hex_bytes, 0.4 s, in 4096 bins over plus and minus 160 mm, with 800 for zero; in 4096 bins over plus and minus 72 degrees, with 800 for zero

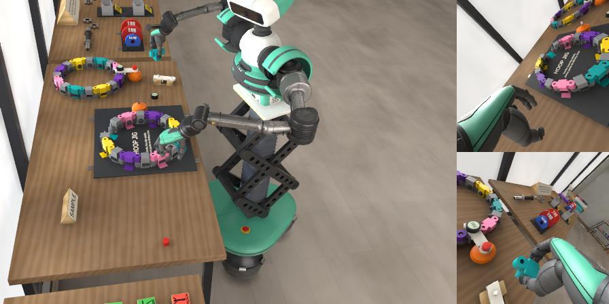R -269 1047 2108, 0 100 -1, -56 0 83, 31, tips 15 23 124, 24 69 126, 6 69 125, -10 42 56, -22 42 52. L -120 1035 1289, -1 100 1, 96 1 -29, 44, tips 16 -17 124, 24 -76 125, 6 -76 125, -10 -40 66, -21 -39 59. Base. Camera 1187, 5 62 79, 100 -8 0

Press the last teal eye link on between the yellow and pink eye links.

BEC48A7FD80A7F5713D54800800800800800800800800800800800800800800800800800800800800800893800800800800800800800800800800800800800800800800800800
